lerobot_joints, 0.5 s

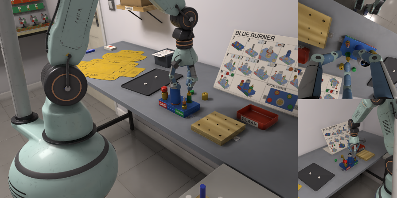R joints 23 13 117 5 44 -98, 372 -159 986, 0 0 -100, 31 95 0, 33, tips 0 -25 146, 21 12 147, -21 12 146. Torso joints 276. Base. Camera -367 -664 1404, 64 61 -46, 65 -75 -9
{"j1.pos": 22.8, "j2.pos": 12.6, "j3.pos": 116.5, "j4.pos": 4.6, "j5.pos": 43.7, "j6.pos": -98.0, "grip.pos": 23, "thumb_x.pos": 0.0, "thumb_y.pos": -24.6, "thumb_z.pos": 146.3, "index_x.pos": 21.2, "index_y.pos": 11.9, "index_z.pos": 146.7, "middle_x.pos": -21.1, "middle_y.pos": 12.1, "middle_z.pos": 146.5, "t1.pos": 276.3, "forward.pos": 0.0, "left.pos": 0.0, "turn_left.pos": 0.0}

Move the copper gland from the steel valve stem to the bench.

{"j1.pos": 23.1, "j2.pos": 18.1, "j3.pos": 120.9, "j4.pos": 5.4, "j5.pos": 34.3, "j6.pos": -99.4, "grip.pos": 23, "thumb_x.pos": 0.0, "thumb_y.pos": -24.0, "thumb_z.pos": 146.3, "index_x.pos": 20.9, "index_y.pos": 12.0, "index_z.pos": 146.7, "middle_x.pos": -21.0, "middle_y.pos": 11.9, "middle_z.pos": 146.4, "t1.pos": 276.3, "forward.pos": 0.0, "left.pos": 0.0, "turn_left.pos": 0.0}
